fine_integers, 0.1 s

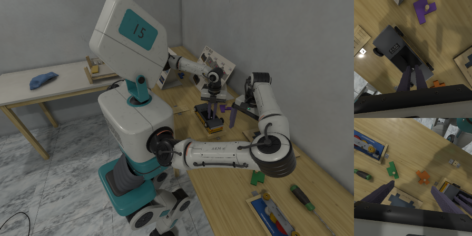R 400 -299 934, 0 0 -100, 0 100 0, 128. L 458 -54 847, 0 0 -100, 61 -79 0, 15. Base. Camera -156 -571 1506, 44 62 -65, 79 -61 -5
39967,-29909,93373,-5,-31415,0,12800,45758,-5405,84724,29712,10071,19,1486,0,0,0

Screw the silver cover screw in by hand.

39940,-29890,93390,-5,-31417,-3,12800,45735,-5401,84750,26803,16323,31,1486,16,9,2
